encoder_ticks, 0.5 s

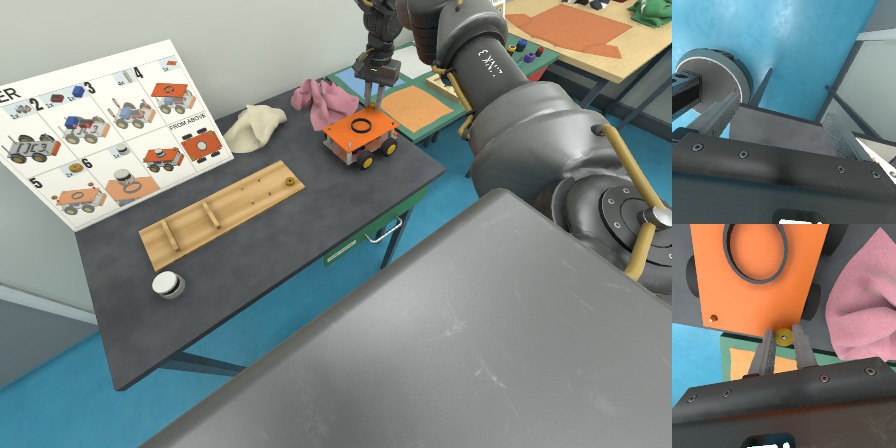R joints 99 35 -122 31 -82 27 150, 619 -544 872, 0 0 -100, 89 45 0, 23. L joints 135 52 -132 116 -74 21 -118, 449 401 962, 0 0 -100, 100 9 0, 110. Torso joints 644. Base. Head -36 58. Camera 106 -39 1326, 44 -31 -84, -58 -81 0
3174,2442,659,2404,1115,2354,3749,23,3579,2642,542,3370,1202,2287,706,110,644,0,0,2048,1641,2703

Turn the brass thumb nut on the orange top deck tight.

3180,2442,641,2412,1122,2367,3696,36,3579,2641,542,3370,1202,2287,707,110,644,0,0,2048,1641,2703
